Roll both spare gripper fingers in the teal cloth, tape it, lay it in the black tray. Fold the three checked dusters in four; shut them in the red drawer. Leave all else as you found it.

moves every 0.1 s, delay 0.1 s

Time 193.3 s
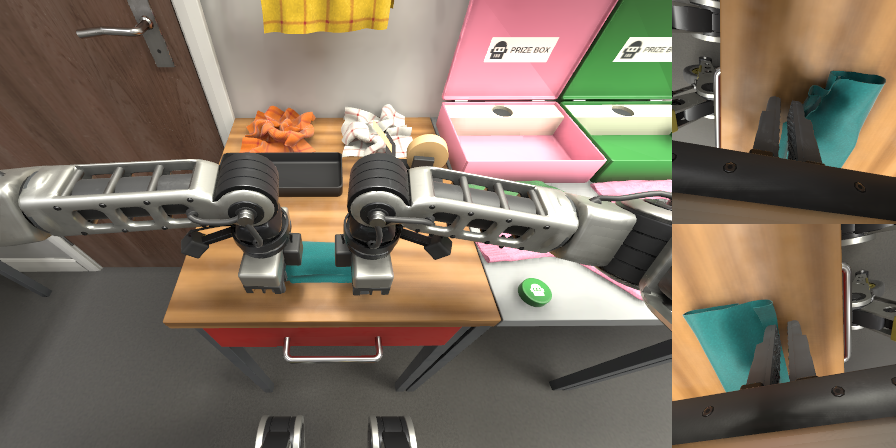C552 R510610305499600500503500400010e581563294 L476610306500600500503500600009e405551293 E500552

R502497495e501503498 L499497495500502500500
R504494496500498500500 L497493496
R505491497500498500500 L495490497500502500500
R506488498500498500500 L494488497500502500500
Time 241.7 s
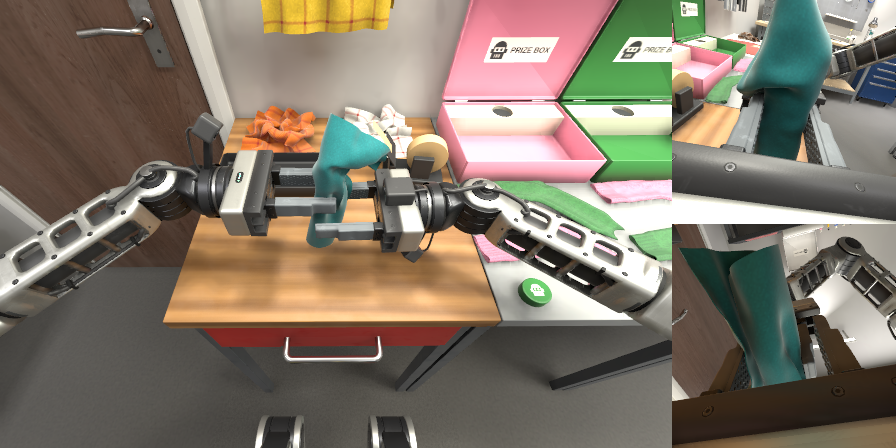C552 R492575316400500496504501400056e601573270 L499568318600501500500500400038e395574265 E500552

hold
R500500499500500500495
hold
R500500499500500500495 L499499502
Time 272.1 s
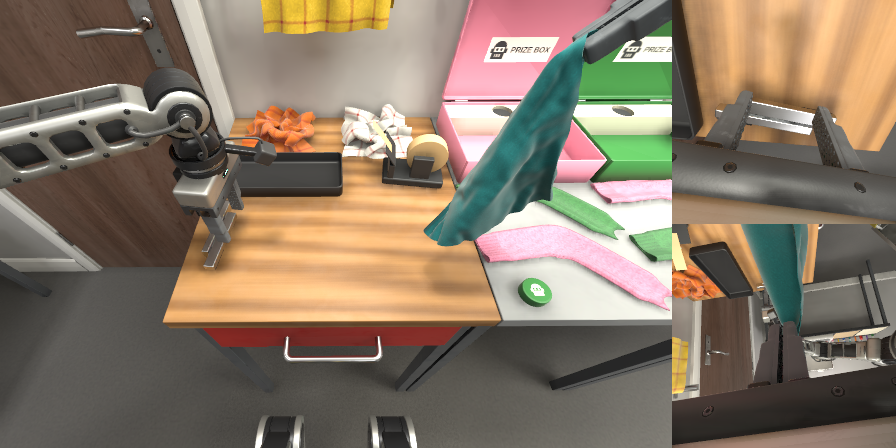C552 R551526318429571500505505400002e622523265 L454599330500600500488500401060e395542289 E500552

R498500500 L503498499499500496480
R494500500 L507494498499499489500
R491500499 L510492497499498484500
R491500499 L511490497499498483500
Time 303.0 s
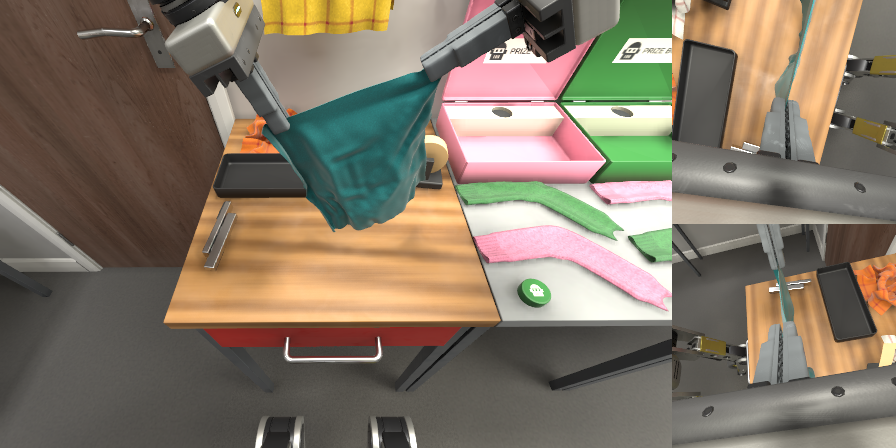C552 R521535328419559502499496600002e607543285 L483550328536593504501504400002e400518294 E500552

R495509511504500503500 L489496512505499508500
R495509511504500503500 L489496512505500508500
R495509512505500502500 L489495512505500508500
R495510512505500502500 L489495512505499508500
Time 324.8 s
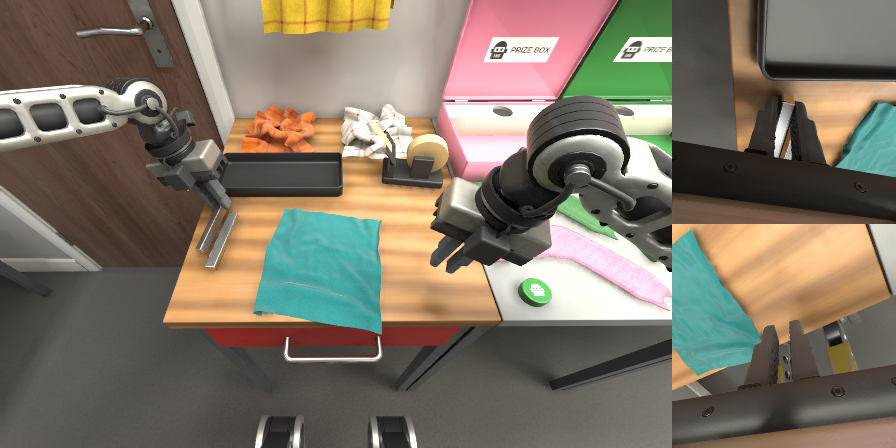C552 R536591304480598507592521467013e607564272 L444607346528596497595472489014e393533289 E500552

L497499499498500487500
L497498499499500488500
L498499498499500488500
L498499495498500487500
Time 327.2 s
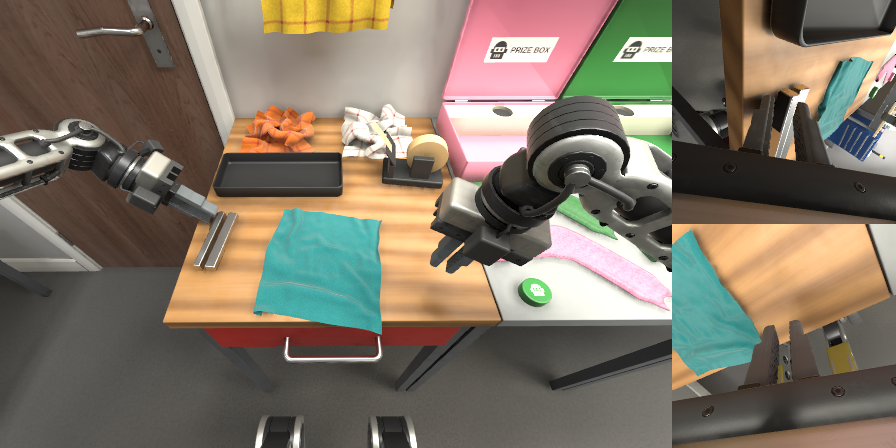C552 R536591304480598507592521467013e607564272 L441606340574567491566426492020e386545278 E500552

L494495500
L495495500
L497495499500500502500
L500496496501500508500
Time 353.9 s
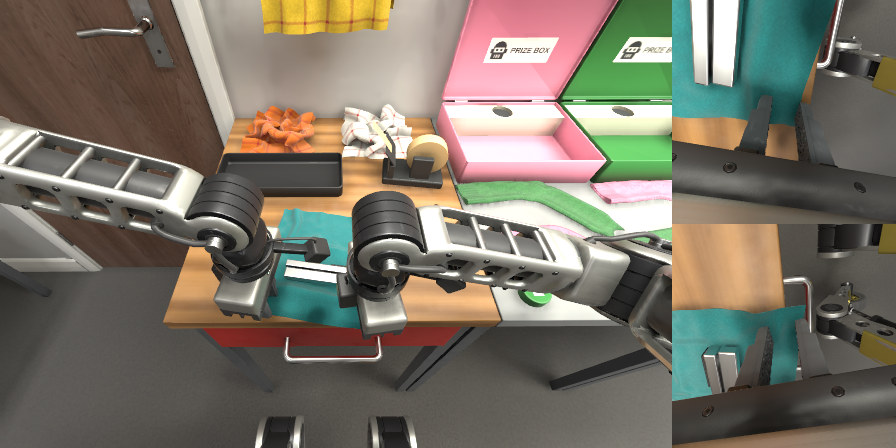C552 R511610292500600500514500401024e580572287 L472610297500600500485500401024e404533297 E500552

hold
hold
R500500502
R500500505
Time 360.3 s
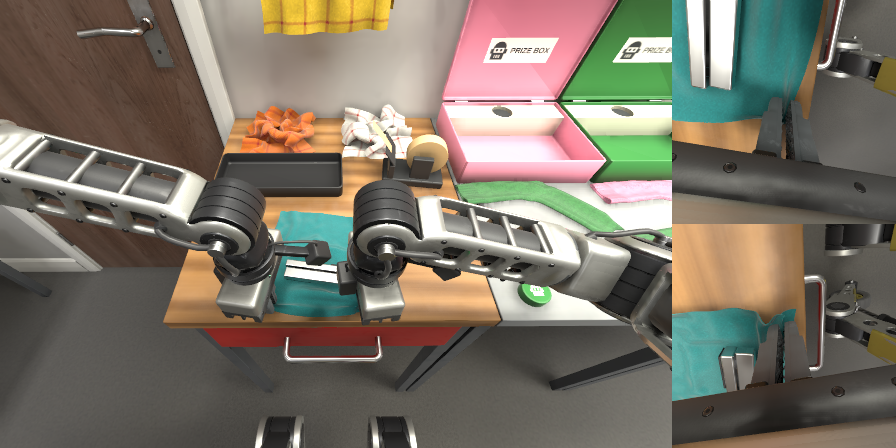C552 R510611297499600500514500401004e581572288 L473611298500600501485501401006e404533298 E500552

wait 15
R500502500
hold
hold
R501503500
hold
hold
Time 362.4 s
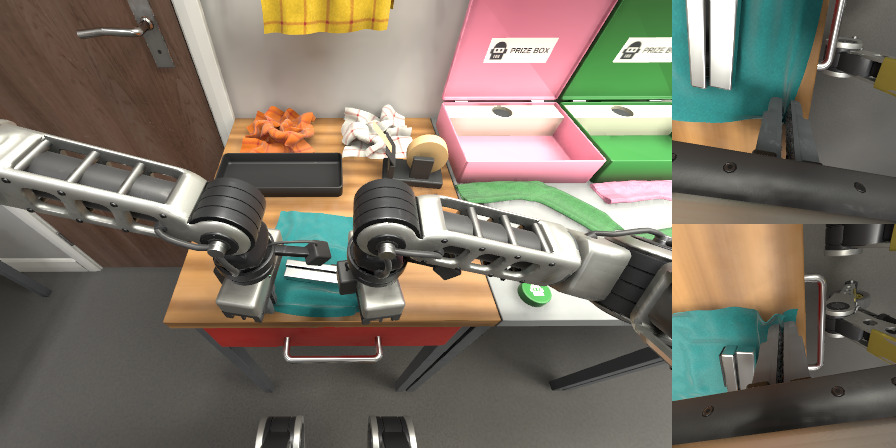C552 R511610297499600500514500401003e581571288 L473611297500600501485500401006e404533298 E500552

R501503499
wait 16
L500500500
hold
L500501500500500500495
hold
L500500500500500500511
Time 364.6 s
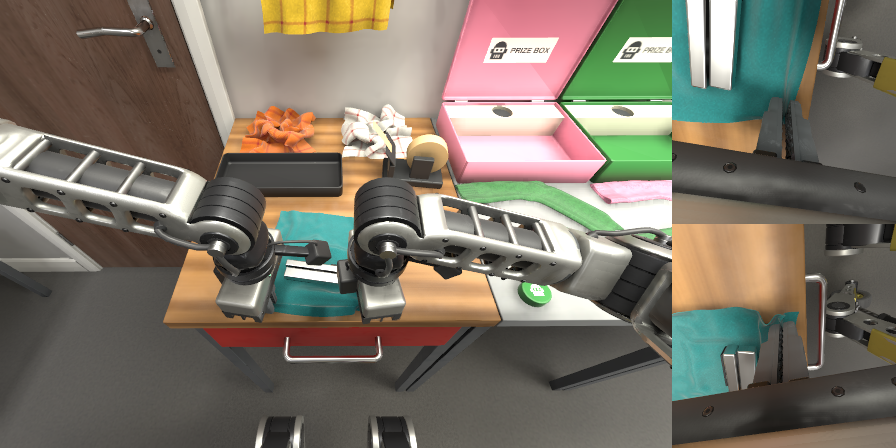C552 R511610297499600501514501401002e581571288 L473610297500600500485500401002e404533297 E500552

hold
hold
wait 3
L500501500500500500494
L500501500500500500494
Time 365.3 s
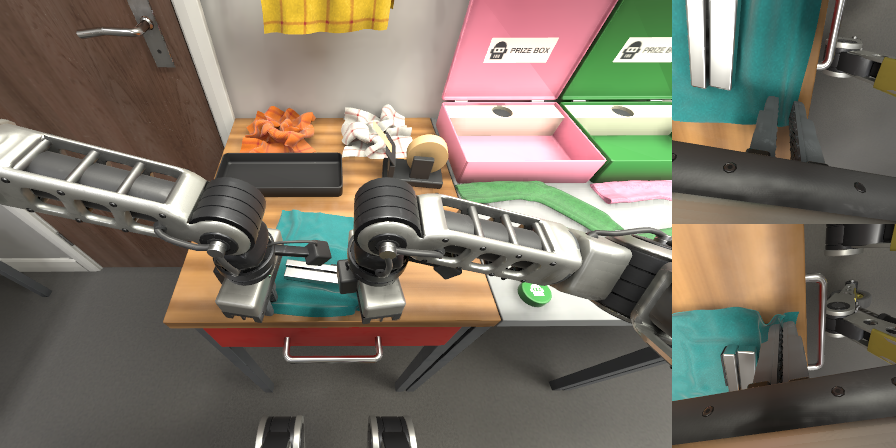C552 R511610297499600501514501401002e581571288 L473610297500600500485500401013e404533297 E500552

L500500500500500500494
hold
hold
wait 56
R500502500498501499500 L500499502498500500500
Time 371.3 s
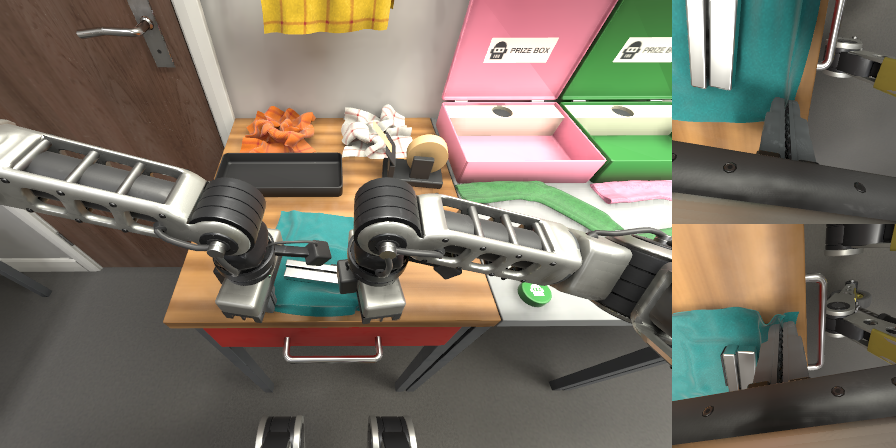C552 R511610297499600501514501401002e581571288 L473610297500600501485501401002e404533297 E500552

R500500501496502499500 L500497503496500500500
R500498502495502500500 L499496504496500500500
R501497503496502500500 L499495504496500501500
R501496503496502500500 L500495505496500501500
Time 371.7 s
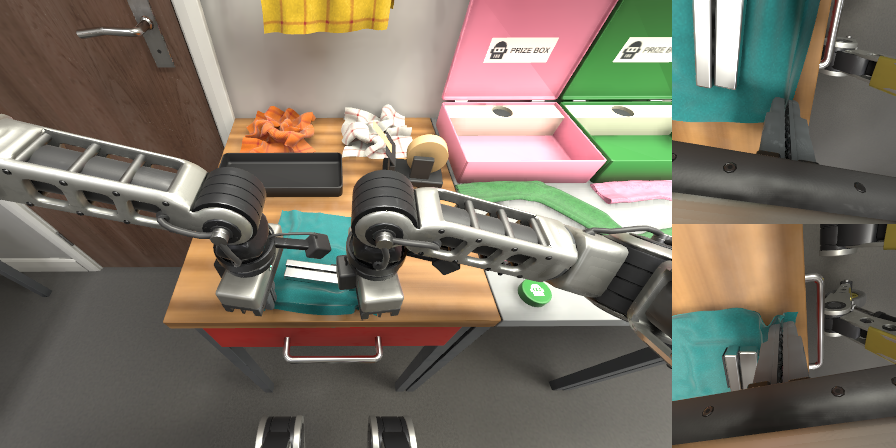C552 R511609297500600496512496401002e580571289 L473609298500600496485496401002e404533297 E500552

R500495503495501501500 L501496505495501501500
R500495503495500501500 L500496504495501501500
R501495503495500501500 L500495504495500501500
R501495503495500501500 L501495505495500501500
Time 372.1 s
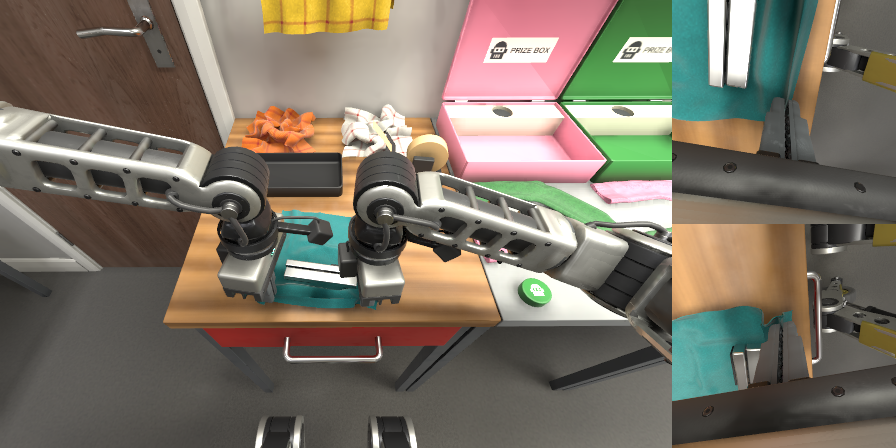C552 R511607298499599489511489401002e580570289 L473607300499599489484489402002e405532298 E500552

R500496503495500501500e501492506 L501496505495500501500
R500496503495500500500e501489507 L501496505495500501500
R501496503494500500500e501490506 L500496505495500501500
R501496503493500501500e501492505 L500497506494500501500
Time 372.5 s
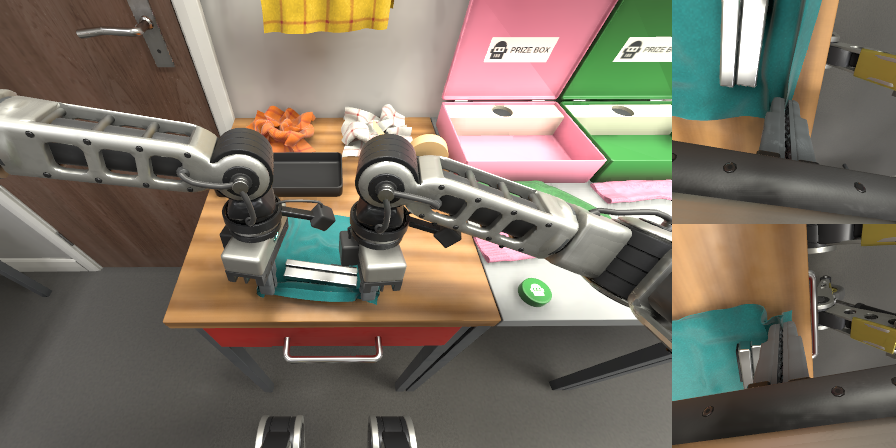C552 R511605300498598482510482402002e580567291 L473605302497598481485481403002e407531299 E500552

R501497504493500502500e501493505 L501497506493500501500
R500497504492500502500e501492505 L501497506492500502500
R501497504492500501500e500492505 L501497506492500501500
R501497504492500501500e499493504 L501498507492500501500
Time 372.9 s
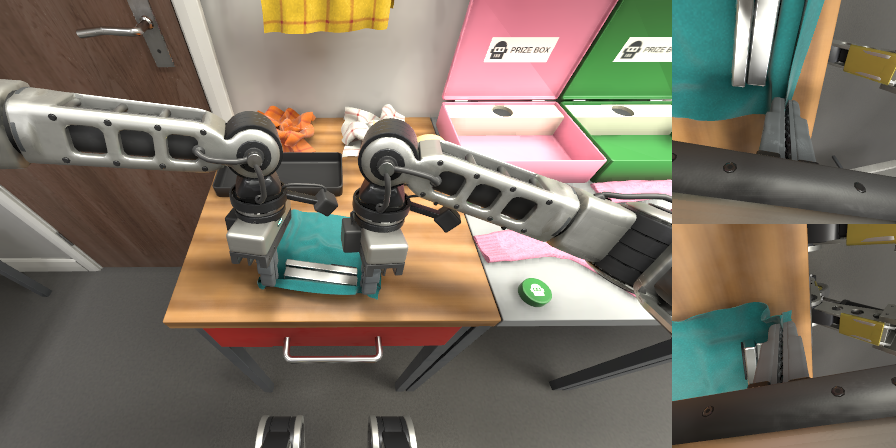C552 R511604301496596471511472405002e581564294 L473604305495596471485471405002e409531301 E500552

R500498504492500501500e499493504 L501498507492500501500
R500498504492500501500e498493505 L501498507492500502500
R501498504492500501500e498495504 L501498507492500502500
R501500505492500501500e498495504 L501499507492500501500
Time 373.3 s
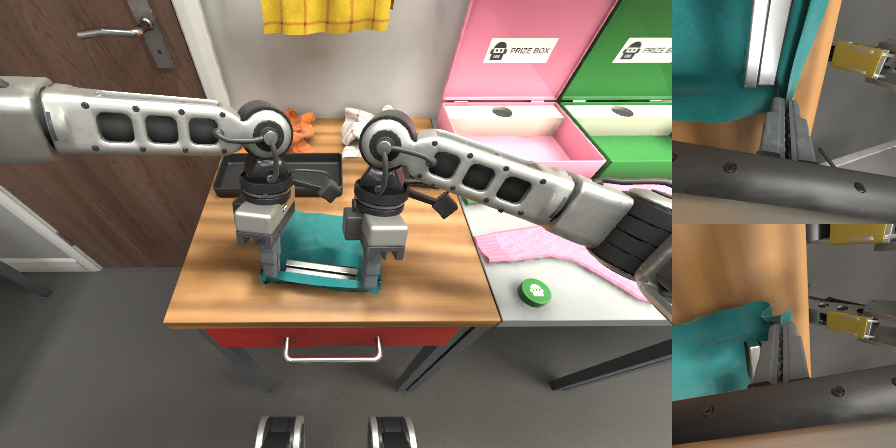C552 R511603303494591460512460409002e580561296 L474603308494591460486459410002e413533302 E500552

R501501505491500501500e497494504 L501501506491500501500
R501501506491500502500e495495504 L501502506491500502500
R501502506491500502500e495496504 L501502506491500502500
R501502505491500501500e494497504 L501502506491500501500
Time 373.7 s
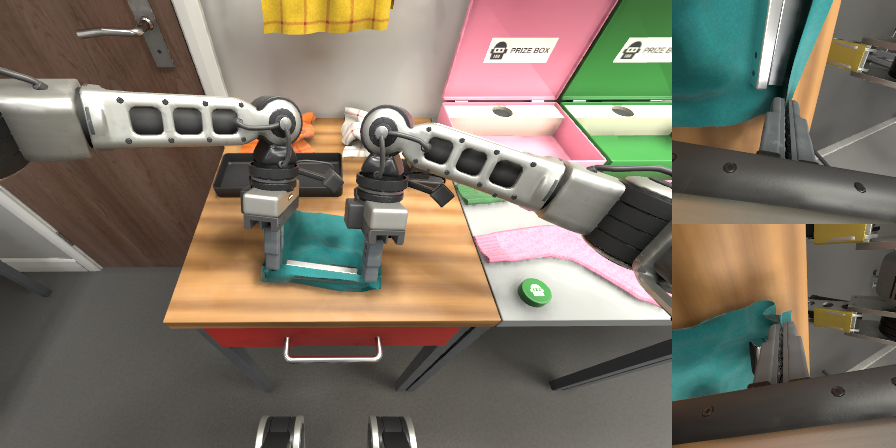C552 R512603305492585448513449415002e578559297 L474603311492585448487447416002e419535304 E500552

R501502505492500501500e494497504 L501502506492500501500
R501503504493500501500e495496503 L501503505493500501500
R501503504494500501500e494496503 L501503504494500501500
R501503504495500501500e494497503 L501503504495500501500
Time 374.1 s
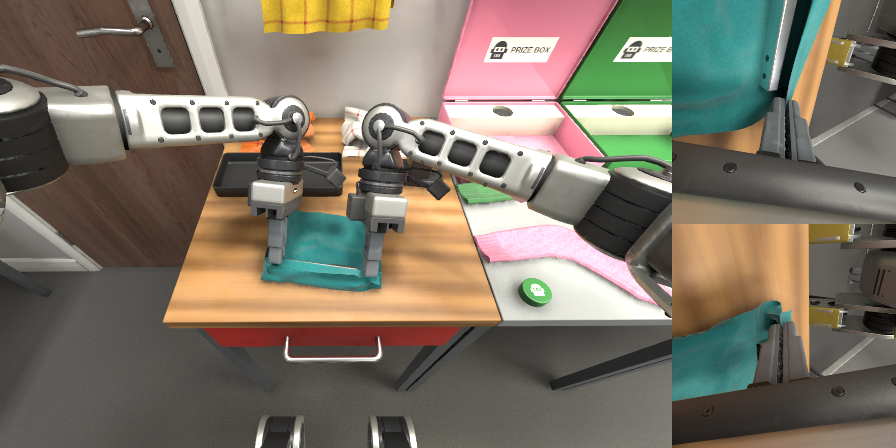C552 R512604307491578438514439422002e576557299 L475604313491578438488437423002e425538306 E500552

R500504504495500501500e494497503 L500504504495500501500
R500504503494500501500e494497503 L500504504495500501500
R501503503495500501500e494498503 L500504504495500501500
R501502502497500500500
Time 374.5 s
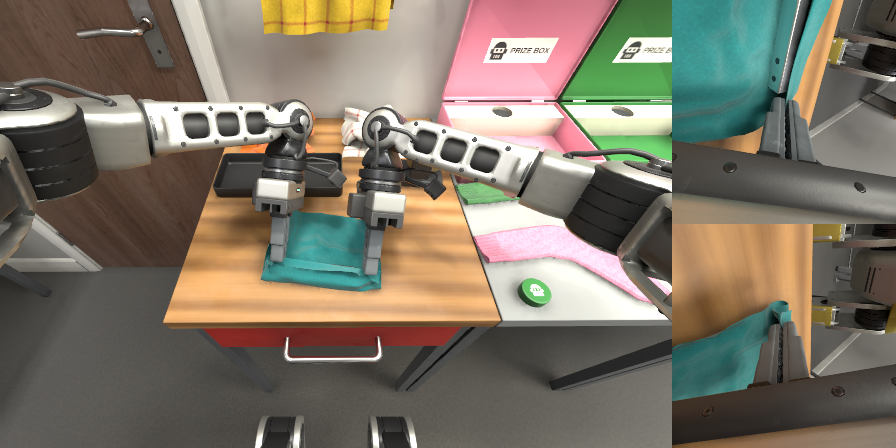C552 R512606309489572431515433427002e573556301 L475605315490572432489431429002e430541306 E500552

hold
R500500500
hold
hold
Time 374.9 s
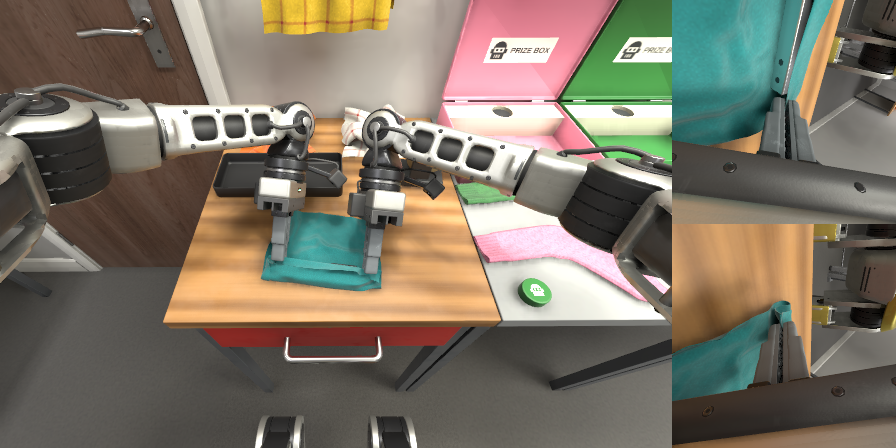C552 R512606309489570429515431429002e572556301 L475606315489571430489429430002e432542306 E500552

R500500502 L501500501
R501501503501500500500e499495503 L501501503
R501501503e500492503 L501502503
R501501503e499494503 L500502503
R500501503e498497502 L500502503
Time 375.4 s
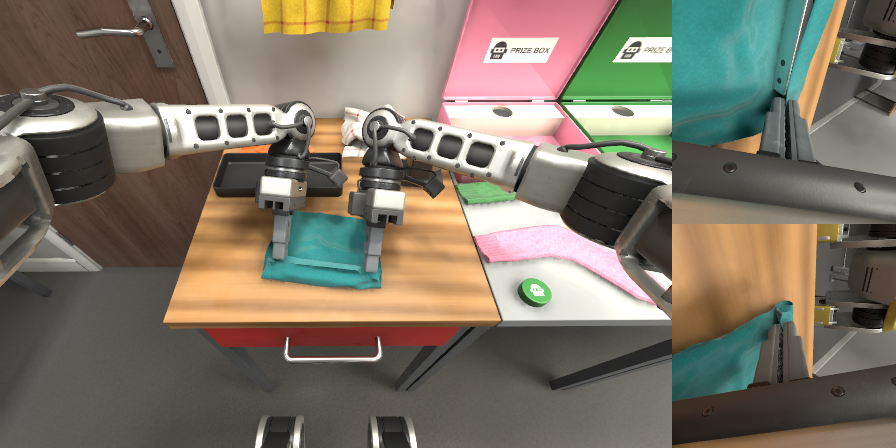C552 R513606310489571430515432429002e571554302 L475606316489571430489429430002e433543307 E500552

R500502503 L501502502
R500501502 L501501501
hold
hold
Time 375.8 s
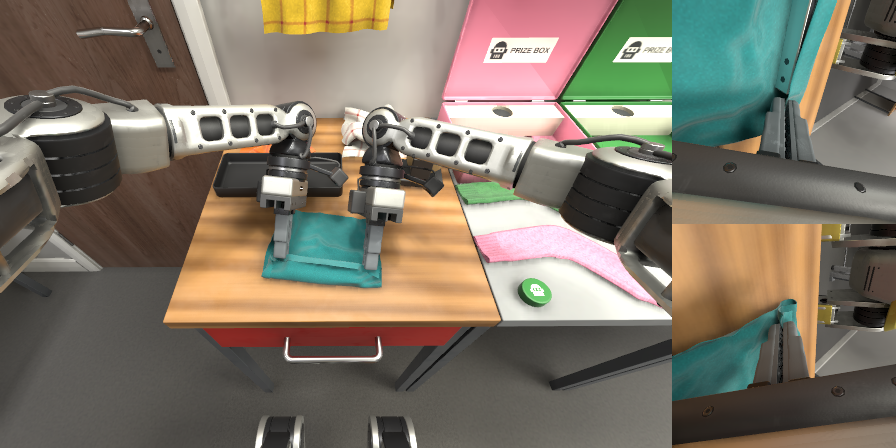C552 R513607312489571430515432429002e571553302 L476607317489571430489429430002e435543307 E500552

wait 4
R500500500500500500511 L500500500500501500511
hold
hold
hold
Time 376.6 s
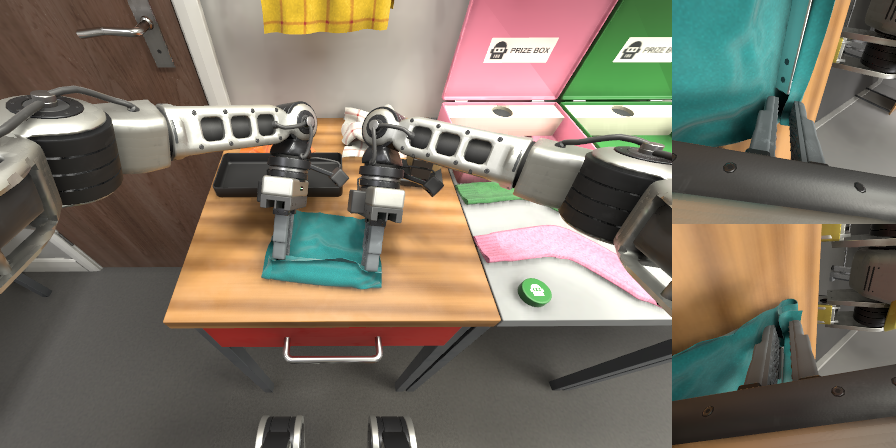C552 R513607312489571430515432429013e571553302 L476607317489571430488429430013e435543307 E500552

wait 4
R501500503501501499500 L500499504501499500500
R502499507502502498500 L500499507502499500500
R502498509502503497500 L501498508503500500500
R501498508502503496500 L501498508503500500500
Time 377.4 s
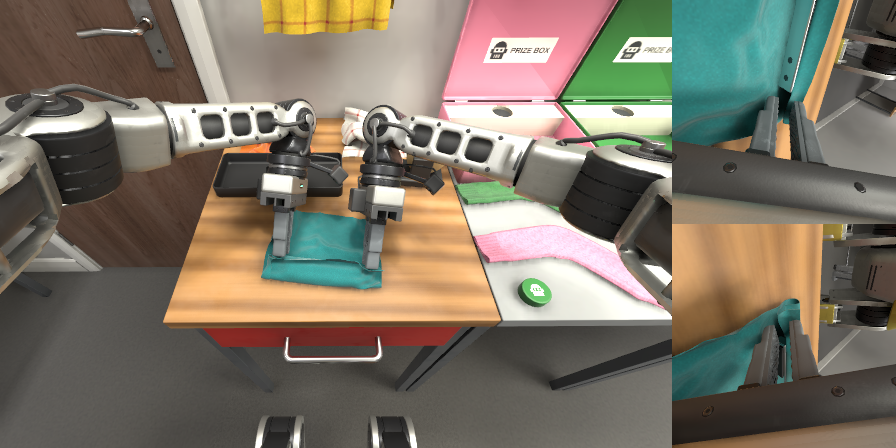C552 R513606313489572431513432427013e571553303 L476606319489572431489430429013e435542307 E500552

R501498508502503496500 L501498509
R501497508502503497500 L501498509503500500500
R501496509506502498500 L502496509507500499500
R502495511511501498500 L502495510511500498500
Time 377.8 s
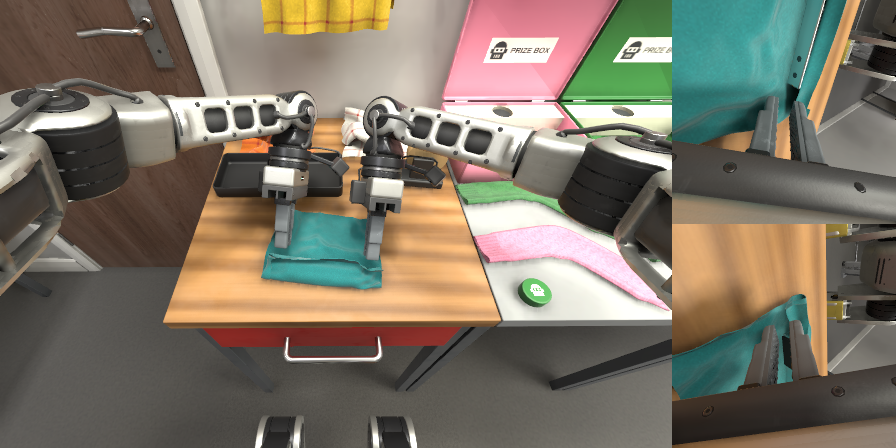C552 R514605317490574434506434425013e570551303 L476605322489574434489433427013e437541307 E500552

R502494511513500498500 L502494511512500498500
R502494511512500498500 L501494511512500498500
R502494512512500498500 L502493511513500498500
R501493511513500498500 L501493511513500498500
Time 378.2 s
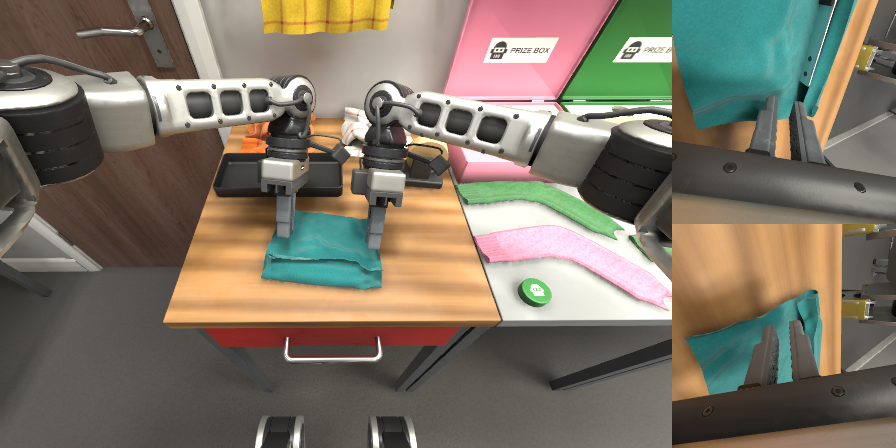C552 R514603321492585448503448415013e573546304 L477603327492585447487447416013e432536307 E500552

R502493511513500498500 L502494511512500498500
R502495512513500498500 L502495511512500498500
R502497512513500498500 L502497512514500498500
R502499512514500498500 L502499512515500497500
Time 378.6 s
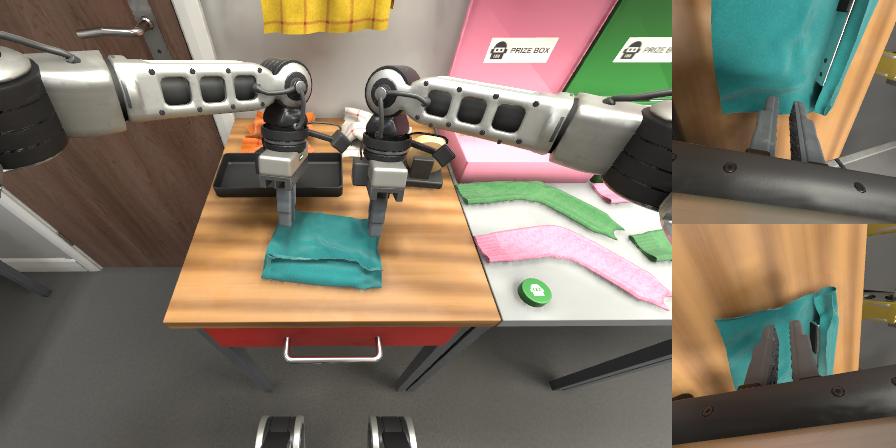C552 R515600326495594465502465406013e577542304 L478600332494593465486464408013e427532307 E500552

R502500512515500498500 L501500512515500497500
R502501513515500498500 L501501512515500498500e489490497
R502501513515500498500 L502501513515500498500
R501501511514500498500 L502501512514500498500
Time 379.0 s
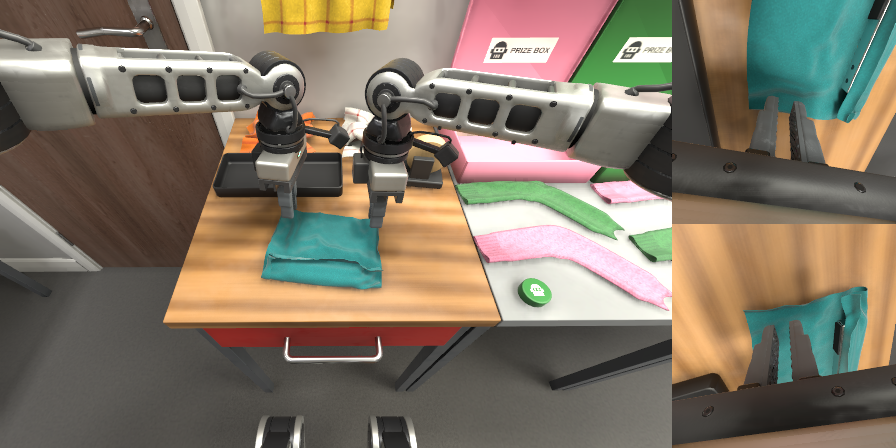C552 R516600332498599486501486401013e580539304 L478600337498599487485486402013e421528306 E500552

R500500507509500499500 L501500507509500499500
hold
L500500501
hold
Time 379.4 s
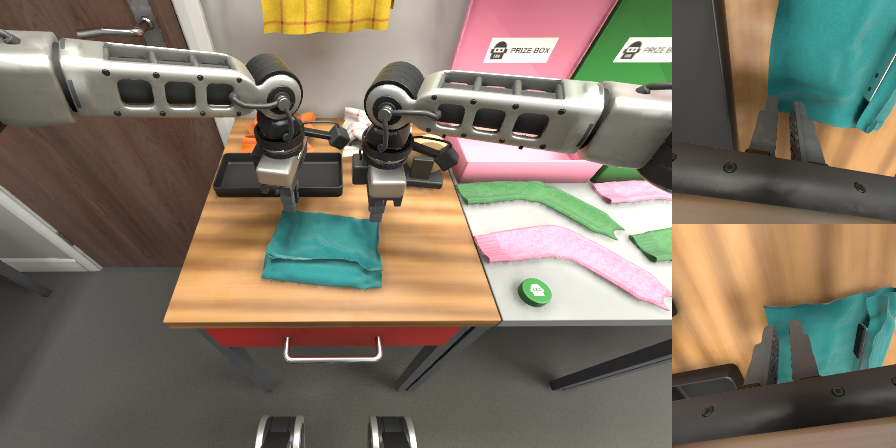C552 R516600335499600500501500400013e581538303 L479600340499600500485500401013e419526305 E500552

R500501500500501500509 L500502500500500499509
R499506502500503500500 L498506500
R497512503500505499500 L496511501
R496514504500506499500 L495514502499500500500
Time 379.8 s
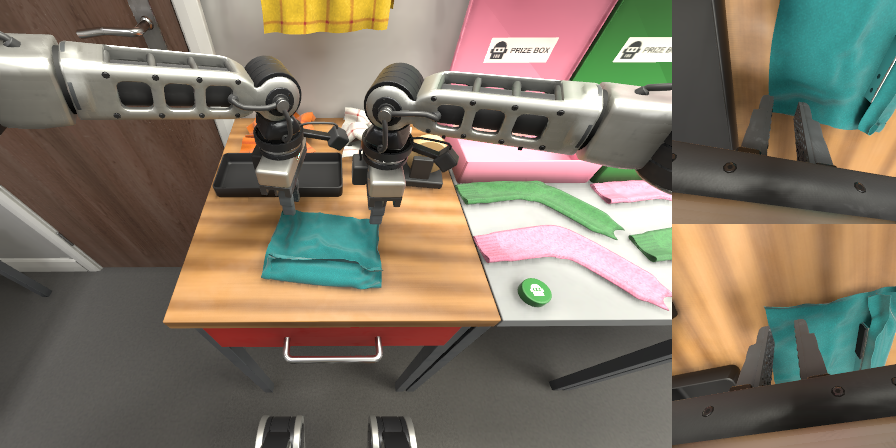C552 R516601335499600500499500400022e581539303 L479601341500600501485501401022e419527305 E500552

R497513504500506500500 L496514502
R498512503 L498512501
R499511501500501500500 L499510500
R499510500 L499510500
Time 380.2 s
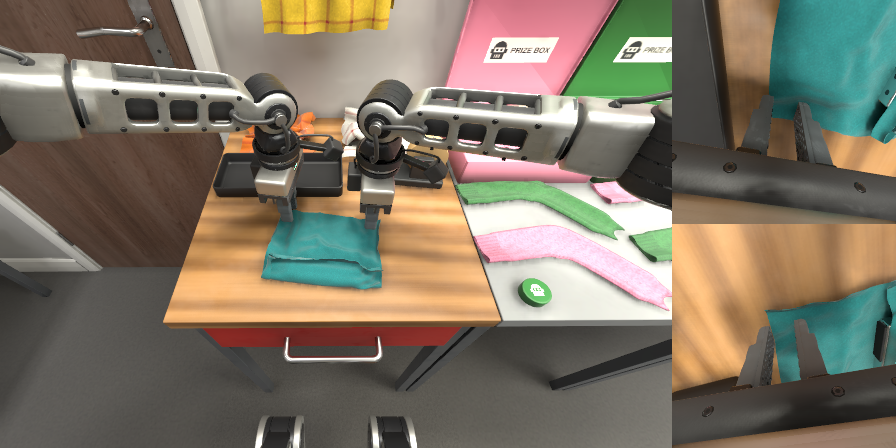C552 R515607337500600500491500400022e578542304 L477607341500600500485500401022e419530305 E500552

R499508500 L500509500
R500505500 L500505500
hold
hold
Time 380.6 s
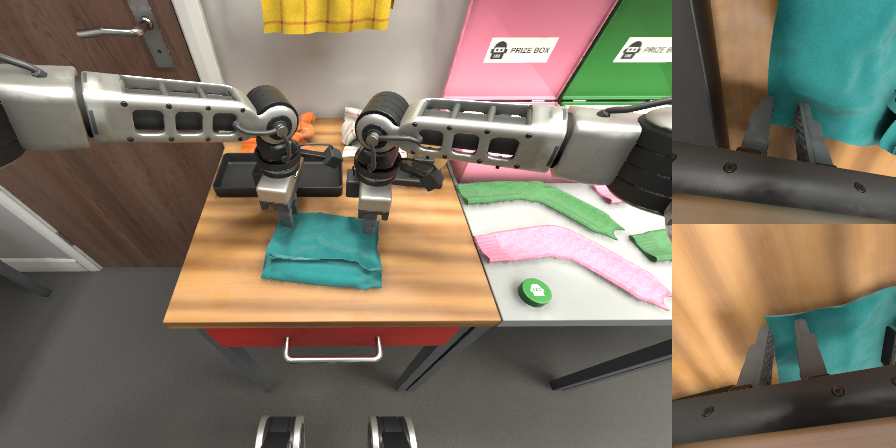C552 R514610337500600500491500400022e577543303 L477611341500600500485500401022e419532305 E500552

hold
R500501500 L500501500
R500502500
R500503500 L500502500
R500504500
hold
L500503500
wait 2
R500503500500500500490 L500503500500500500490
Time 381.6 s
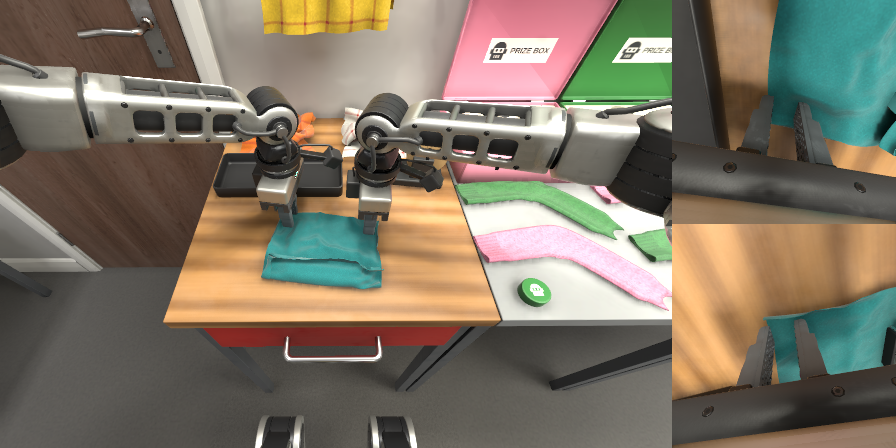C552 R514611337500600500491500400022e577544304 L477611341500600500485500401022e419532305 E500552

R500503500500500500490 L500502500500500500490
R500503500500500500490 L499502500499500500494
L499502500499500500494
L500502500500500500495
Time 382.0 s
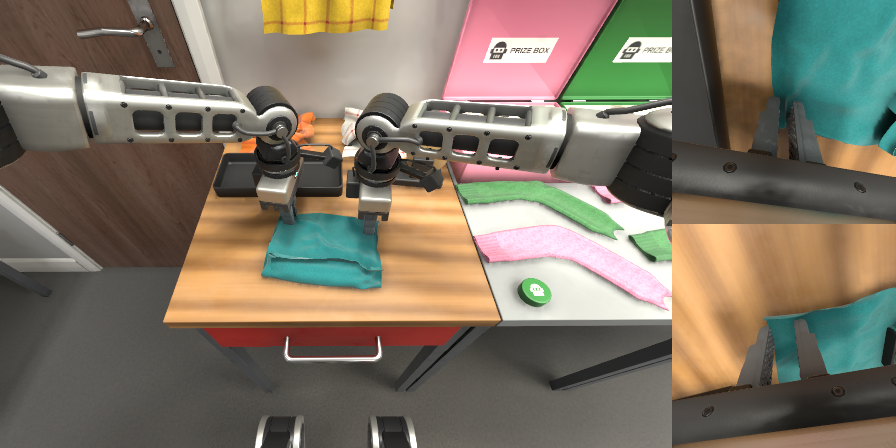C552 R514611337500600500491500400013e577544304 L477611342500600500485500401004e419532305 E500552

R500504500500500500494
R500504500500500500494 L500503500
hold
R500503500
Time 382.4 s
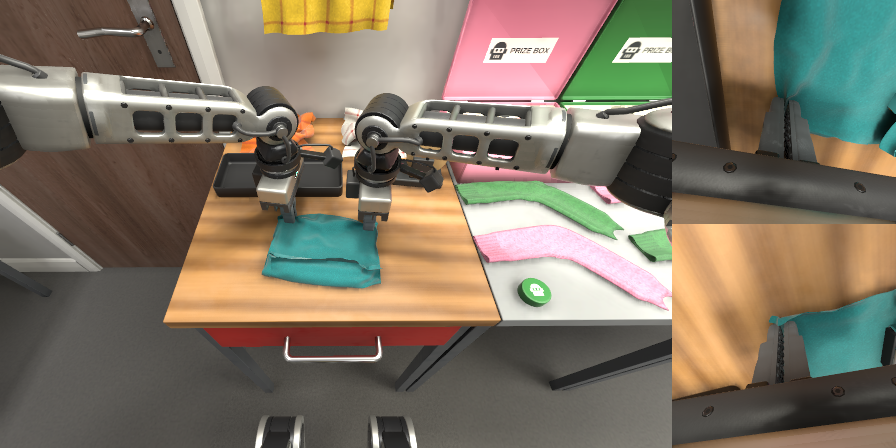C552 R514611337500600501491501400003e577544304 L477611342500600500485500401003e419532305 E500552

hold
hold
L499502500
hold
R501504500
hold
R500503500 L500503500
hold
hold
R501504500
hold
hold
R500503500
hold
L500502500
R501504500
hold
hold
R500503500 L500503500
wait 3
R501504500
hold
L500502500
hold
